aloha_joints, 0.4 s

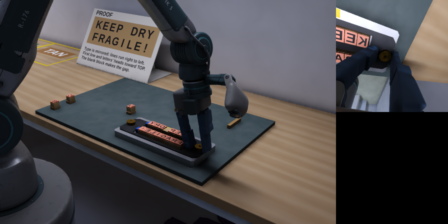R joints 24 22 120 -19 34 166, 447 -235 50, 2 -20 -98, 9 -97 20, 32. Torso joints 125. Base. Camera -260 -699 523, 70 58 -41, 64 -77 1
[0.420, 0.378, 2.096, -0.328, 0.587, 2.896, 0.36, 0.125, 0.000, 0.000, 0.000]

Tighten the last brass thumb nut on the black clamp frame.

[0.428, 0.348, 2.109, -0.295, 0.567, 2.647, 0.30, 0.125, 0.000, 0.000, 0.000]
